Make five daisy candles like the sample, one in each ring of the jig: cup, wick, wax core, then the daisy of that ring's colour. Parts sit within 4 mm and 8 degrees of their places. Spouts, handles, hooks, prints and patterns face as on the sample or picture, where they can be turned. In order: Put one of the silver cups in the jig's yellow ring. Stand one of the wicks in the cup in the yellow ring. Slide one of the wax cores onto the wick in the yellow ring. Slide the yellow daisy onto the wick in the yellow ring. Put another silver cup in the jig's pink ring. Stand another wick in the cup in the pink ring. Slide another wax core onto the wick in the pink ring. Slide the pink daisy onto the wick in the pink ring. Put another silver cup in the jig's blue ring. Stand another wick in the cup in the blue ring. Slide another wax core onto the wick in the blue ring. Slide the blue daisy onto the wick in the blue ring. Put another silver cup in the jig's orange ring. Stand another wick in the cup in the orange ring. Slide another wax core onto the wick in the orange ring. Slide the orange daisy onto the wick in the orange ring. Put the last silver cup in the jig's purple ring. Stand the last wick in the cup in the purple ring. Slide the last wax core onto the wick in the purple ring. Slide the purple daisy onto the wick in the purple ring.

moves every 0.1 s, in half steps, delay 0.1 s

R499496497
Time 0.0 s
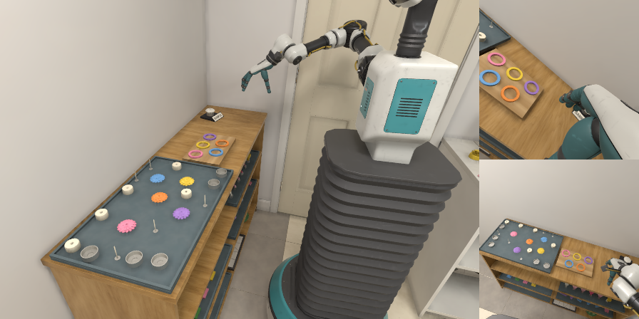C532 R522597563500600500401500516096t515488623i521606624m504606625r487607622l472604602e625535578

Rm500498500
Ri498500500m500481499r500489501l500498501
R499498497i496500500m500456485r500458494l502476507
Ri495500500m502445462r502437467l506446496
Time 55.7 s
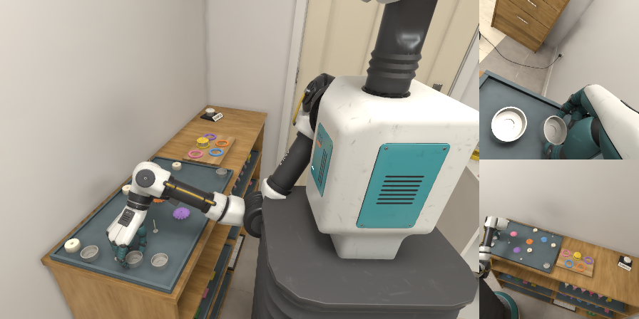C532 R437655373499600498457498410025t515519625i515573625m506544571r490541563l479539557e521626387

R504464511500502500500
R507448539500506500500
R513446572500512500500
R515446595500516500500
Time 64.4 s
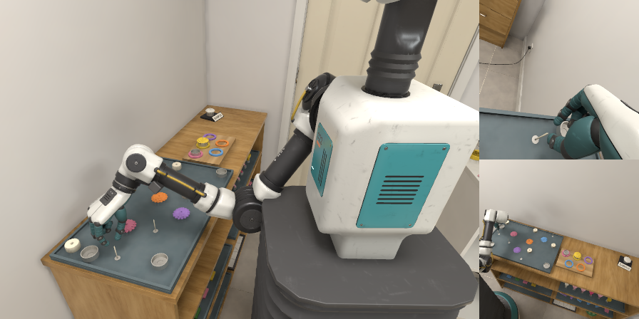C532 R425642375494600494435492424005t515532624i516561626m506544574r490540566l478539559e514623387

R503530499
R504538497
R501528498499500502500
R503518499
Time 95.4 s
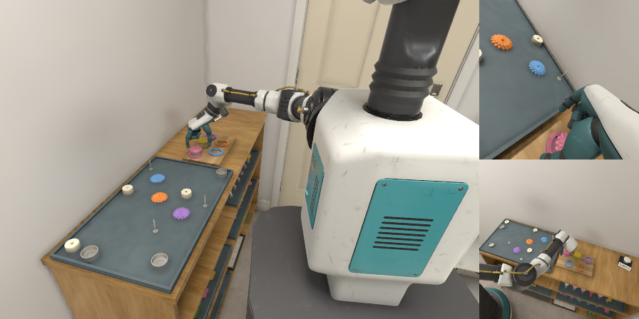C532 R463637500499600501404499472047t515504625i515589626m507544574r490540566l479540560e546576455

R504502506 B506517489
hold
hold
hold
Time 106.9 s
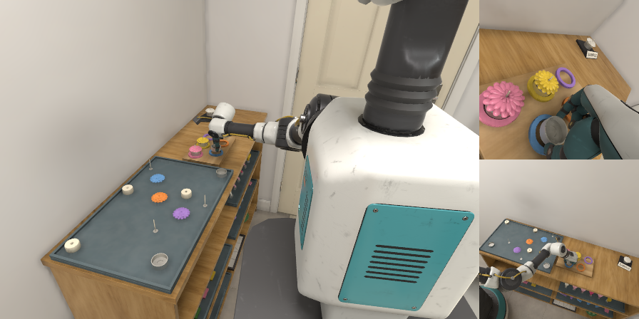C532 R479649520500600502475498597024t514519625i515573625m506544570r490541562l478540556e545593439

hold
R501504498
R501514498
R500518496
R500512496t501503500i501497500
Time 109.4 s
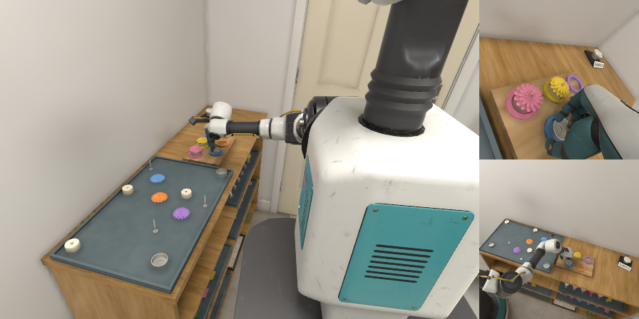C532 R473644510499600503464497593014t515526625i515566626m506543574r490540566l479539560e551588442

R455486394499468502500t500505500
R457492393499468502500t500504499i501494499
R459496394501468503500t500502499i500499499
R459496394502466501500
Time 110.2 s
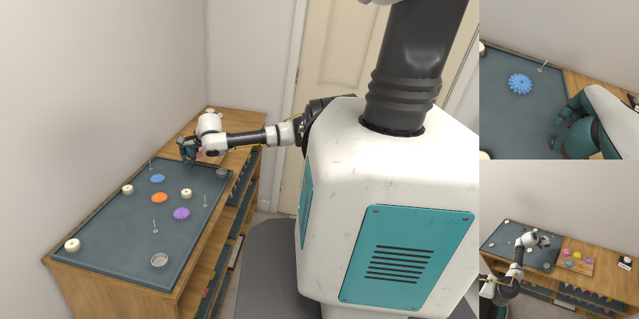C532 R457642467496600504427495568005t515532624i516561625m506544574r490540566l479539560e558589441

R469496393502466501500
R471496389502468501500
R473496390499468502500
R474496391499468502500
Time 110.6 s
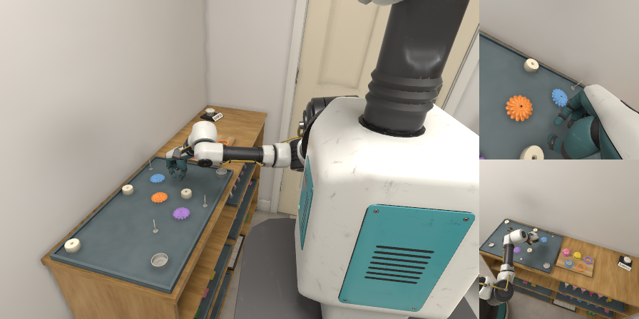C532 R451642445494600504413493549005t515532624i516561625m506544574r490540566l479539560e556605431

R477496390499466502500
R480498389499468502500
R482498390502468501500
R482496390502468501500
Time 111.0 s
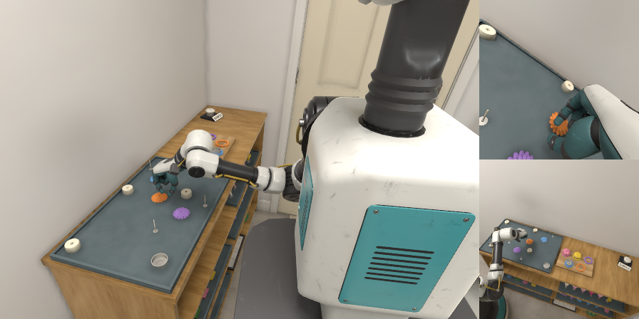C532 R447642423492600502404492528005t515532624i516561625m506544574r490540566l479539560e550620414

R484496394499470502500
R489496411499474502500
R493498438500482500500
R497498465500490500500
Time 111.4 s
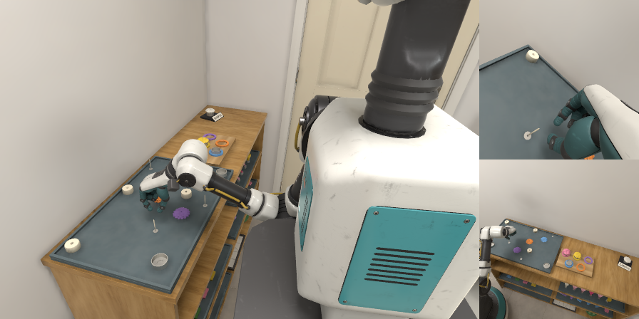C532 R444641405491600501401491511005t515532624i516561625m506544574r490540566l479539560e543631393

R498498486
hold
hold
hold
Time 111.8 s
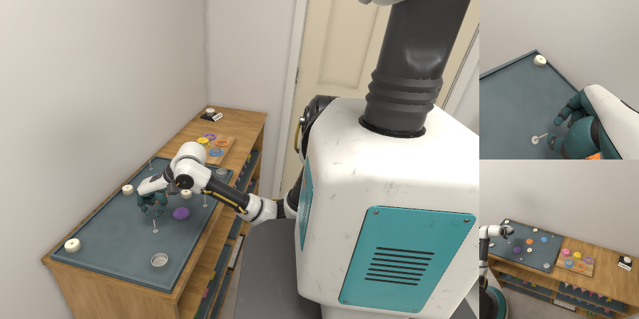C532 R443641401491600501401491506005t515532624i516561625m506544574r490540566l479539560e541632388

hold
hold
R501498498
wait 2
R501516498500498500500
R501532498
R501538498
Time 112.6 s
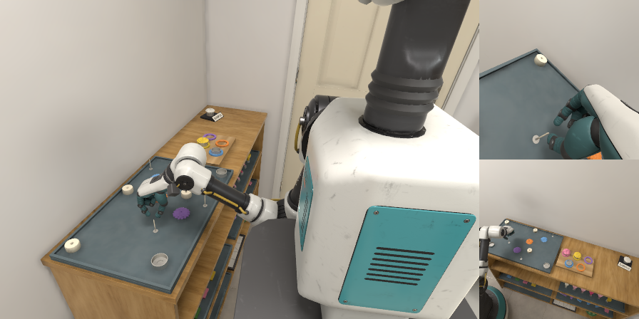C532 R443642401491600500401491506005t515532624i516561625m506544574r490540566l479539560e542632388

R501530498
R501518498
R499508497
R499502497
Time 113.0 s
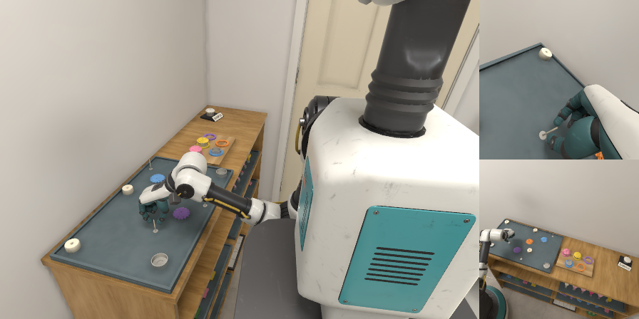C532 R444649401491600500401491505005t515532624i516561625m506544574r490540566l479539560e544632386

hold
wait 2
Rt500503500i500497500
hold
Rt500503500i500497500
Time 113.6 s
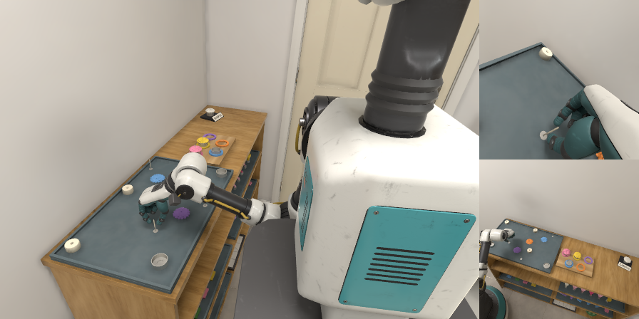C532 R443650401491600500401491506005t515532624i516561625m506544574r490540566l479539560e544632386

Rt500503500i501496500
Rt500503500
Rt500503500i501496500
Rt500503500i500496500
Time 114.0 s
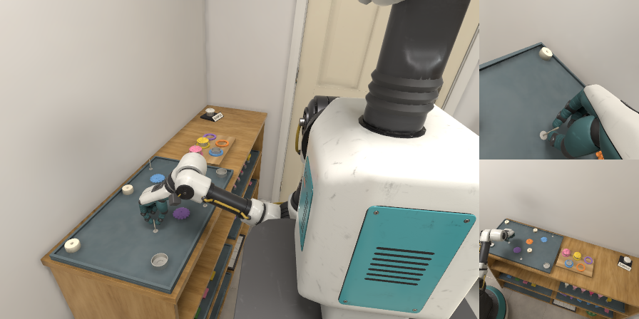C532 R443650401491600500401491506000t515536624i516556625m506543574r490540566l479539560e544632386

Rt500503500i500496500
Rt500502500i500498500
Rt500500499i500499500r500500499
R501492498i500500499m500500499l500500499
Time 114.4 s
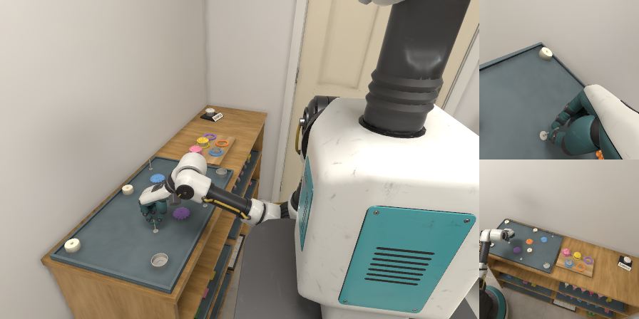C532 R443650401491600500401491506000t515538624i516553626m506543574r490540566l479539560e544632386

R501480498
R501476498t500502500i500499499r500501499
Rm500500499l500500499
R499494497
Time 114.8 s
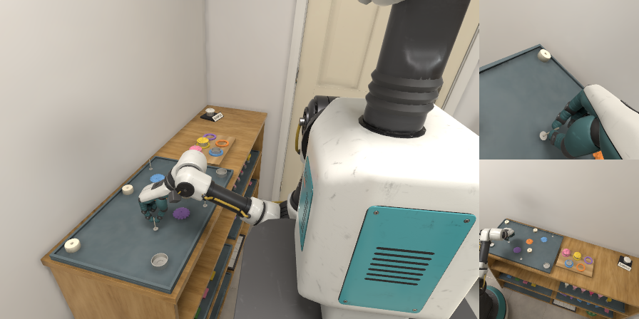C532 R444647401491600500401491506000t515538624i516553625m506544573r490540565l479539559e544632387

Rt500501500i500498500
hold
R500494500
R500486509500504500500
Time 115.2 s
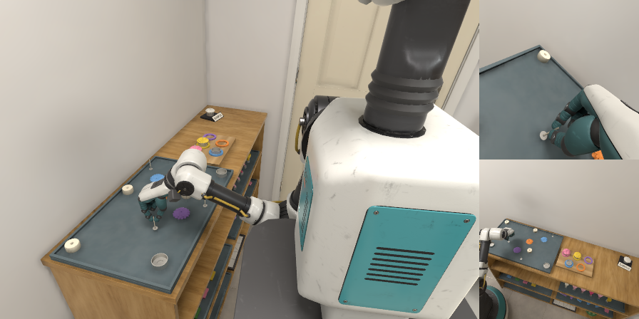C532 R444647401491600500401491506000t515538624i516554626m506544572r490541565l479539558e543632387

R498474521500508500500
R497462550500514500500
R497456577500522500500
R499456596501530498500
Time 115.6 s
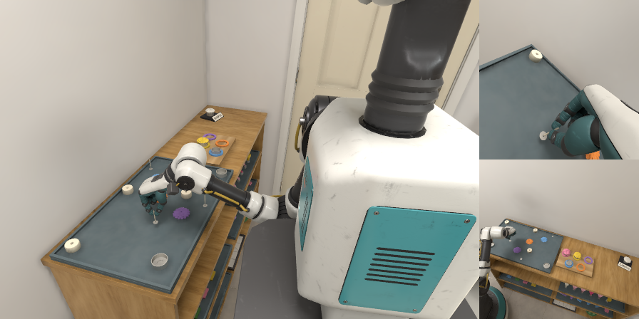C532 R443643406491600501401491511000t515538624i516553626m506544572r490541565l479539558e543630393

R501462604501532498500
R504474607500534500500
R508486609502534501500
R511494606502534501500
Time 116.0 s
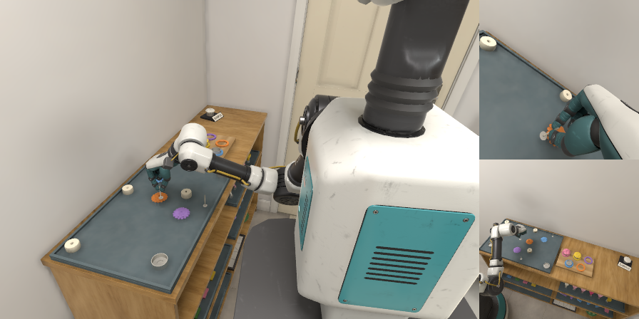C532 R443636427492600502406492532000t515538624i516553626m506544572r490541565l479539558e544620415

R516496606500536500500
R521498609501536498500
R524496608501536498500
R527496606500536500500
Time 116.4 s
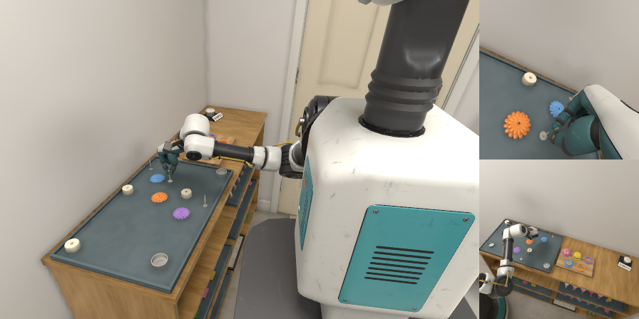C532 R445635447493600504415492551000t515538624i516553626m506544572r490541565l479539558e548608429

R532496606500536500500
R535496603503534499500
R539496600503534499500
R544498600501536498500
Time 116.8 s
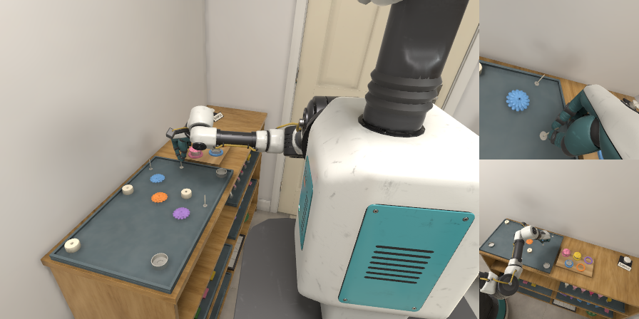C532 R452635472495600505432493573000t515538624i516553626m506544572r490541565l479539558e551596437

R548496600500536500500
R552496598500536500500
R556498598503536499500
R558504594501534498500
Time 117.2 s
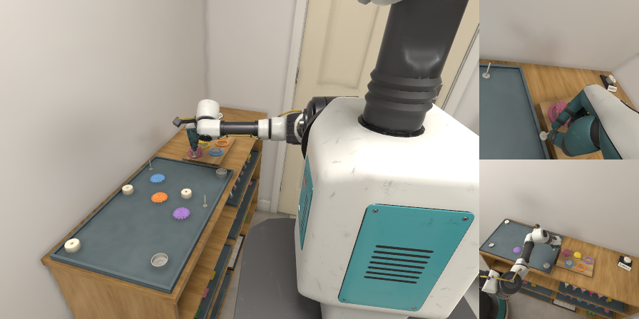C532 R460635490497600506450493586000t515538624i516553626m506544572r490541565l479539558e552588442

R561510589501532498500
R562514585500532500500
R558520576502530501500
R543520553503522499500
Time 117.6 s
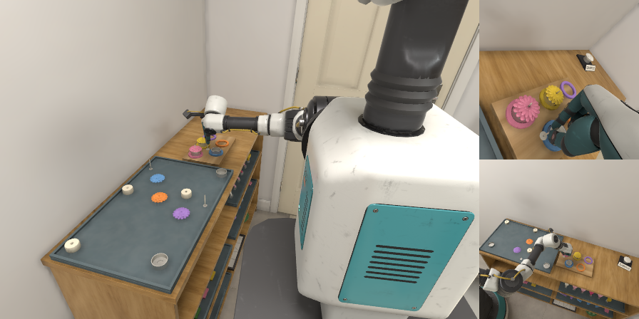C532 R473638512499600506474494596000t515538624i516553626m506544572r490541565l479539558e550587443

R527520527501512498500
R512510508
R504502500
hold
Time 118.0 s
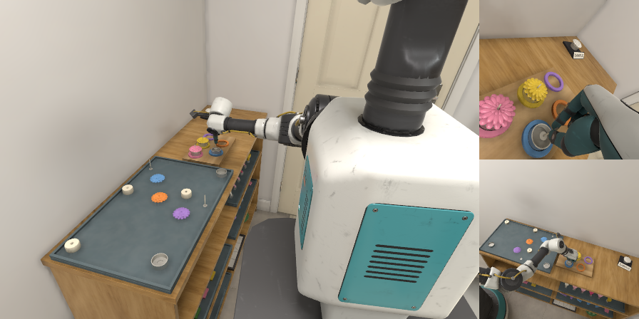C532 R479642521500600506485494599000t515538624i516553626m506544572r490541565l479539558e547590441

R502496496502502501500
hold
hold
hold
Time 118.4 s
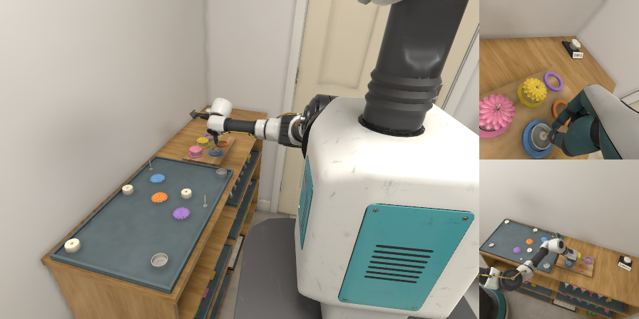C532 R479642521499600507485493599000t515538624i516553626m506544572r490541565l479539558e547590441

hold
hold
R502494496
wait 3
R503504499
R502512501
R500518500
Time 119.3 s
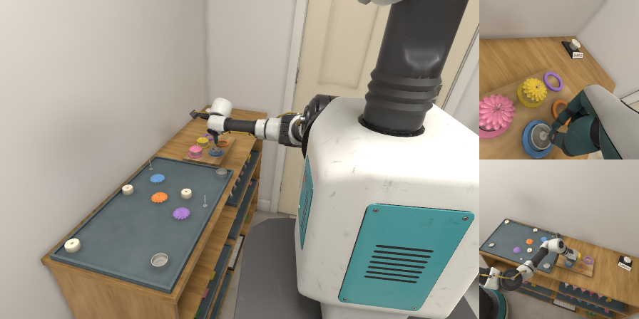C532 R479643521500600507485493599000t515538624i516553626m506544572r490541565l479539558e547591441

R499516497
R502510496
R502504496i500499500
Rt500501500
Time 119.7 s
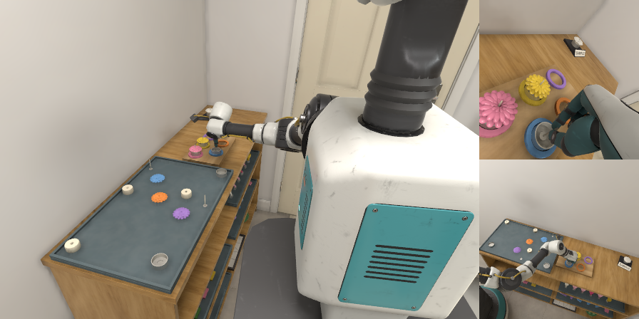C532 R479646521500600507485493599000t515538624i516553626m506544572r490541565l479539558e545593439

Rt500499500i500501500
Rt500496500i500503500
Rt500494500i499506500
Ri499507500m500500501r500500501l500500501
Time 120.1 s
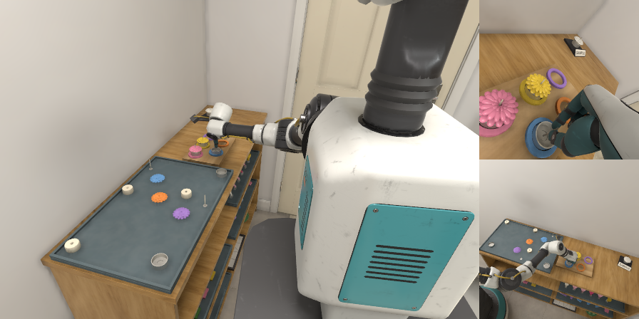C532 R479647521500600507485493599000t515537624i516554626m506544572r490541565l479539558e545594439

Rt500498500
Rm500500501
Rm500500501
hold
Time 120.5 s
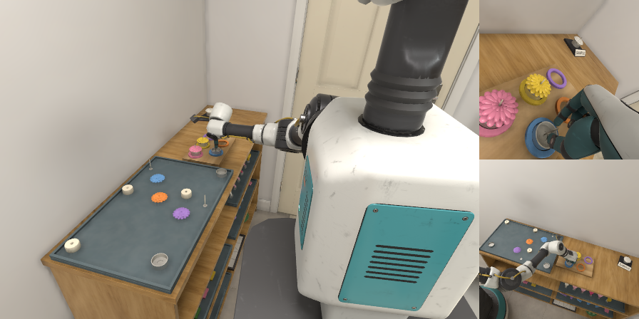C532 R479647521500600507485493599004t515532624i515561626m507544574r490541565l478539559e545594439

hold
R500480496
R498464490t500495500i500506500
R481456466500498500500t500485500i500515500
R464464437500496500500t500486500
R448478416499494502500
